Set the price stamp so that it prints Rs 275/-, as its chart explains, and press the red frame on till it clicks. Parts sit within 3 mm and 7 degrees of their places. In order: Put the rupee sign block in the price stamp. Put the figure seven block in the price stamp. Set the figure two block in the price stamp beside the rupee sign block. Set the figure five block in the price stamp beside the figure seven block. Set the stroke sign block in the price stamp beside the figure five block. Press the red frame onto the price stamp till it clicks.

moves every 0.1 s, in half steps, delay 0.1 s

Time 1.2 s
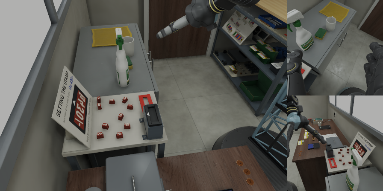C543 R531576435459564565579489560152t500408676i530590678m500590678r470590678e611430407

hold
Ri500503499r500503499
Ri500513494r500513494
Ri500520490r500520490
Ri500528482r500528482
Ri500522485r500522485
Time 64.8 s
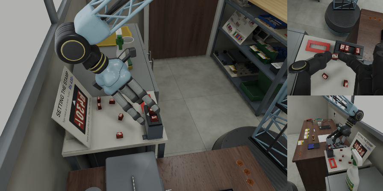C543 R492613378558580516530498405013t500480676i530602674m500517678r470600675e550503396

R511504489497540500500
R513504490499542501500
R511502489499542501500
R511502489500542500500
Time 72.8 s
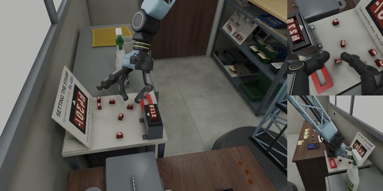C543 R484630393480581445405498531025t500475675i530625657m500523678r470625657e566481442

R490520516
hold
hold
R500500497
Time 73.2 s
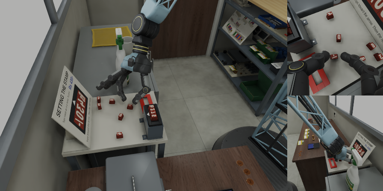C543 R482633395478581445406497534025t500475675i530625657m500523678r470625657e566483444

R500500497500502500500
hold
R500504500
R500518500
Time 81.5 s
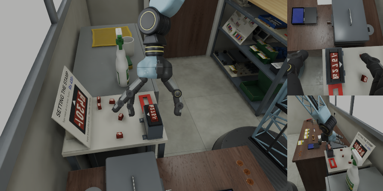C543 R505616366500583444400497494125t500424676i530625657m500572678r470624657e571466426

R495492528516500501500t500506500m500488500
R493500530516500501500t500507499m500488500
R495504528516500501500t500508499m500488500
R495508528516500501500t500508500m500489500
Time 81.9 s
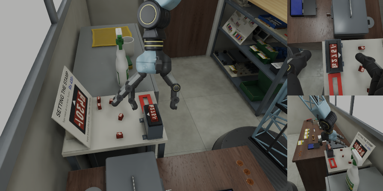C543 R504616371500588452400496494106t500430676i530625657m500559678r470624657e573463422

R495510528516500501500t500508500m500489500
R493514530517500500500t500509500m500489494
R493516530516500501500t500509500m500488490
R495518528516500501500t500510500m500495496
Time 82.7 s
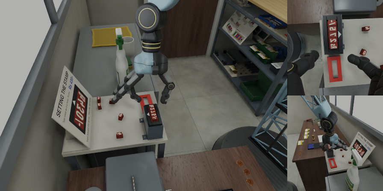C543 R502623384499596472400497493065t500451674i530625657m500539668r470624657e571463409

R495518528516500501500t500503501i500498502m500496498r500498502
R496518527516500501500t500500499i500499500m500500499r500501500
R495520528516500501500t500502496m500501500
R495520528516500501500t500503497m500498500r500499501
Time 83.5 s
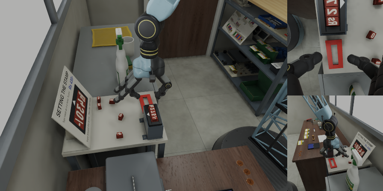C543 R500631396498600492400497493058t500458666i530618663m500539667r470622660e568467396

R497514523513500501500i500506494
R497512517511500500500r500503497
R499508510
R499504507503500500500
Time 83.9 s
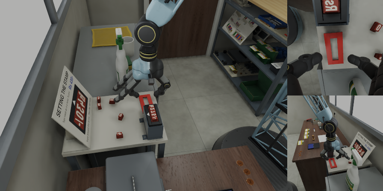C543 R499634400498600499400498493058t500458665i530618662m500540667r470625657e567469392

hold
hold
hold
R500510503501498501500
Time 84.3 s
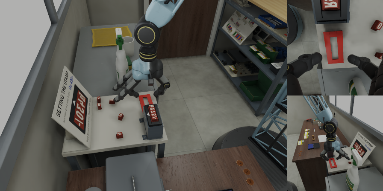C543 R499634401498600499400497493058t500458665i530619662m500540667r470625656e566470392

R499520504
R499530504500496500500r500499501
R499532504
R500528503
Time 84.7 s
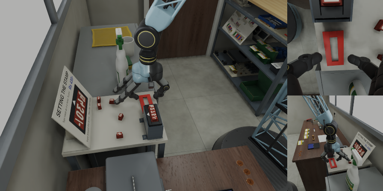C543 R499639402497600500401497490058t500458665i530619662m500540667r470625657e564473393

R500520500
R500514500
R500510500
R500506500
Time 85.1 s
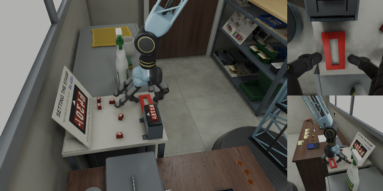C543 R499643402497600500400497490058t500458665i530619662m500540667r470624657e562476393

hold
hold
hold
R500502500t500504495m500496495
R500506500t500505493m500495493
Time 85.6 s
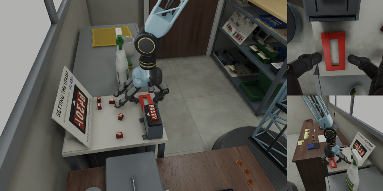C543 R499643401497600500401497490056t500459664i530619662m500539666r470624657e562476393

R500508500m500495494
R500508500t500503496m500496497
R500506500m500496499
R500504500t500501500m500496500
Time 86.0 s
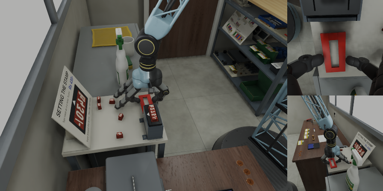C543 R499645401497600500400497490045t500464657i530619662m500533660r470624657e562477393

Rt500502501m500495500
Rt500498503m500499500
R501496501t500501502i500505496m500497499r500499501
R501490501t500502501i500502498m500495498r500494505
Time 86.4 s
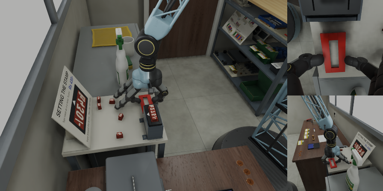C543 R499645401497600500401497490044t500463659i530619662m500530660r470624657e562477393

R500480500i500499501m500495498r500493506
R500472500t500504498i500496503m500494498r500492506
R500462500i500496503m500493497r500492506
R500452497t500505497i500495504r500492506
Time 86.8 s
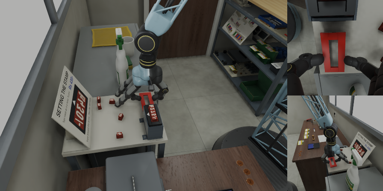C543 R499639402497600500401497490043t500463659i530616665m500530660r470615664e564473393

R501432487i500492505m500492497r500492505
R505418474500498500500i500493505r500492505
R509418453501496499500r500492505
R514434438501496499500i500494504r500492505
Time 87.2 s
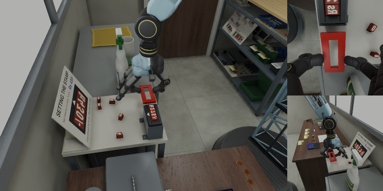C543 R500624397497600500401497489043t500463659i530609670m500530660r470606671e572463390

R515462419501494499500i500496502r500492505
R517488411500494500500
R516502412499494499500i500498501
R513504426499496499500i500496502r500499500
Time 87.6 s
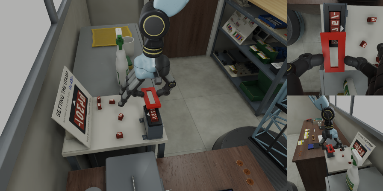C543 R503620380497600500401497485043t500463659i530604672m500530660r470599675e577460380

R509504445500496500500
R508502460
R504502476i500497502r500498501
hold
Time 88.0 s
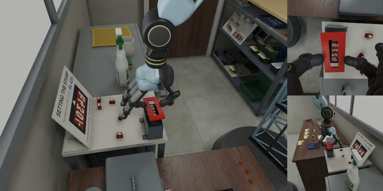C543 R504620371497600500401497484043t500463659i530600674m500530660r470598675e578460375

hold
Ri500500499r500498500
hold
R499504501500508497500
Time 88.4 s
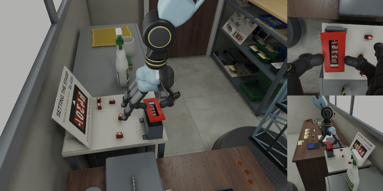C543 R504620371497600500401497484043t500463659i530598675m500530660r470594676e578460375

R497510500500514494500i500496501
R497512500500512494500
hold
R500502500
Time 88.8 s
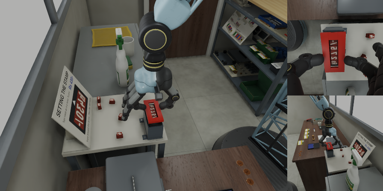C543 R504622371500600500400500491043t500463659i530595676m500530660r470595676e576462374

hold
hold
R500502500
R501506501
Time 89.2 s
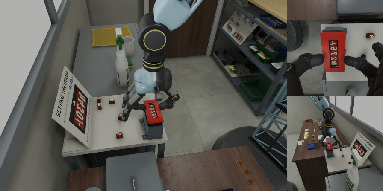C543 R504622371500600500400500491043t500463659i530595676m500530660r470595676e576462374

R500510500
R500512500
R500510500
R500510500
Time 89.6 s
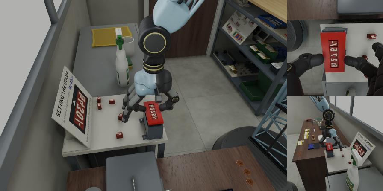C543 R504625371500600500400500491043t500463659i530595676m500530660r470595676e575464373

R500508500
R501510499
hold
R500500500
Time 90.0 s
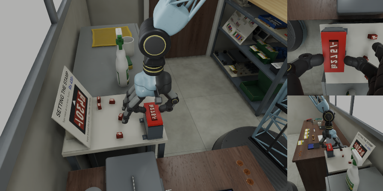C543 R504626371500600500400500490043t500463658i530595676m500529660r470595676e574465373

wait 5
Rt500507497i500502500m500490496r500502500
Rt500512495i500504499m500483493r500504498
R501502501500498500500t500516493i500503499m500477489r500503499
R501506501i500499500r500499500
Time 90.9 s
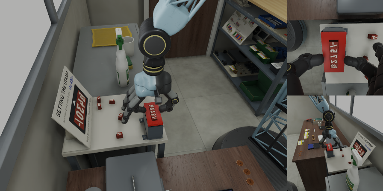C543 R504626371500600500400500490042t500463658i530598675m500529660r470597675e574465374

R500510500
R500514500i500498501m500476489r500497501
R500518500i500499501
R500522500
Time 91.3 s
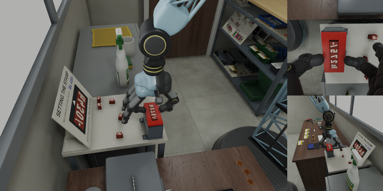C543 R504626371500600500401500490043t500463658i530596676m500530659r470595676e574465374

R500526500
R501528501
R501530501
R500500500
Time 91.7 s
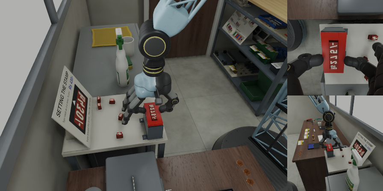C543 R504627371500600500401500489043t500463657i530595676m500529658r470595676e573465374

hold
hold
hold
hold
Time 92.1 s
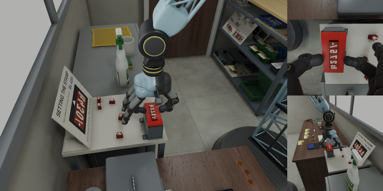C543 R504626371500600500401500489042t500463658i530595676m500529659r470595676e574465374

hold
R500500500
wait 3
R500500500500500500500t500512496i500499500m500483493
Rt500503499i500499500m500495498
Rt500500501i500501500m500500501
Rt500499500i500501500m500501500
Rt500499501
R500502500t500499502m500502500
Rt500495508i500502499m500505500r500502499
Rt500495508m500505501
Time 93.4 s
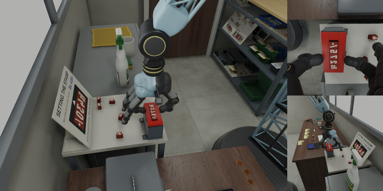C543 R504626371500600500401500489047t500461661i530596676m500531660r470595676e574465374

Rt500497505
Ri500506497m500503503r500506497
Rt500501500i500516491m500504505r500517491
Rt500502498i500520488r500520489
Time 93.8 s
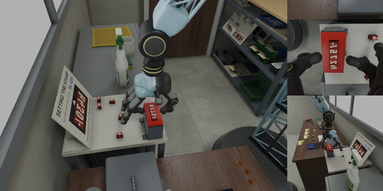C543 R504626371500600500401500489055t500458666i530603673m500536663r470602672e574465374

Rt500502497i500518487r500515490
Rr500512491
R500498500t500501498i500507494r500505496
R501490501t500501498r500503497
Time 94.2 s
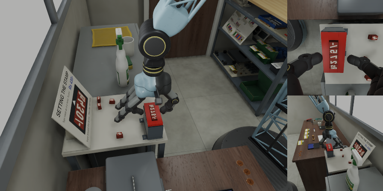C543 R504626371500600500401500489055t500459664i530620661m500538665r470618663e574465374

R501480501r500504496
R504466501497502500500r500503497
R507456501494506500500i500501499r500504496
R513448504486512500500t500500501i500502499
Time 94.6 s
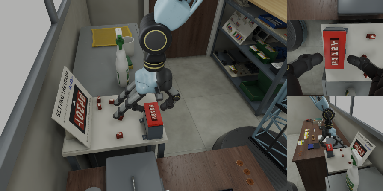C543 R505620371500600498400500491054t500460662i530623658m500538665r470623658e577460376

R520446508480518500500r500502499
R526448514475522500500
R527450512470524502500
R528450511470526502500i500501498
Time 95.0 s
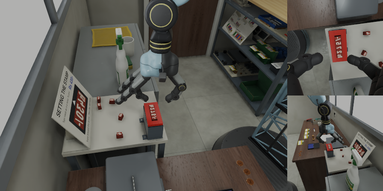C543 R509610372497598482400498505054t500460663i530623659m500538665r470625657e583451390

R530450510470526505500
R531450508472524506500i500503497
R530454510472524506500
R530462510470524507500e540472576
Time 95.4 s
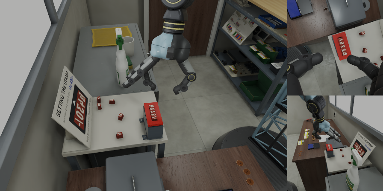C543 R514601373490594467402497521054t500460664i530621660m500538665r470625657e589444402

R530476510470522507500e533480569
R528492508475520509500i500504496
R524504507479518507500
R517508505483514506500
